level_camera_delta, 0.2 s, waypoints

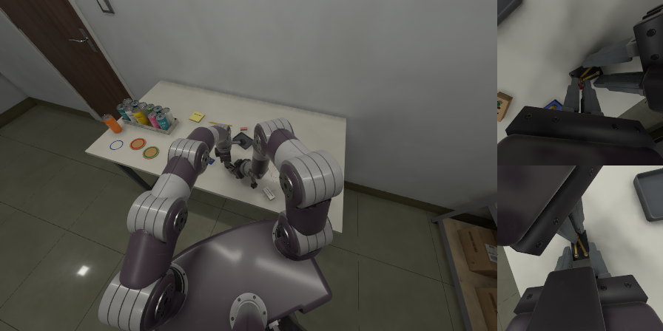R -77 761 482, -53 70 47, 67 1 74, 34. L -111 743 503, -1 100 1, 13 1 -99, 10. Camera 1582, 0 84 55, 100 0 0

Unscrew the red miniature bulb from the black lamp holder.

R500500500500500500466 L500498499501443499498
